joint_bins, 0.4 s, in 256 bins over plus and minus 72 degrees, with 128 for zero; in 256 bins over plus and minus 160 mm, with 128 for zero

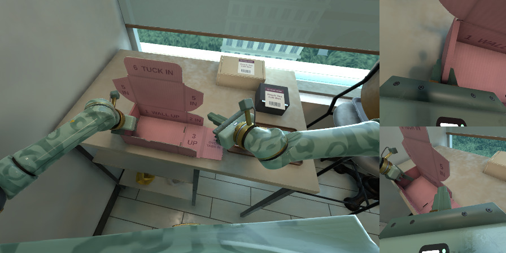R joints 66 52 -104 131 -2 -60 100, 438 -99 163, 78 48 -40, 56 -82 9, 0. L joints 38 37 -53 96 57 -78 54, 521 198 29, 45 -13 -88, -27 -96 1, 9. Torso joints 417. Base. Camera 113 -5 583, 57 -4 -82, -7 -100 0

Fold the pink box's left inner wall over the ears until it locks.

134 126 118 133 147 103 173 0 128 128 128 128 128 128 128 12 127 128 128 128
